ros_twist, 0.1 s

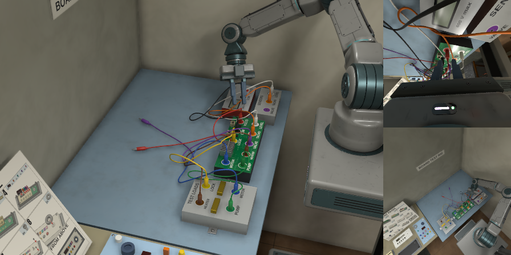R 420 -231 104, -24 56 -79, -92 -39 1, 22. Base. Camera 214 1172 1008, 21 -78 -58, -96 -26 1

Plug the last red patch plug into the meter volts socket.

twist: {linear: {x: 0.082, y: 0.023, z: 0.059}, angular: {x: -0.35, y: -0.19, z: 0.61}}
gripper: {position: 0.022}
cmd_vel: {linear: {x: 0.000, y: 0.000}, angular: {z: 0.00}}
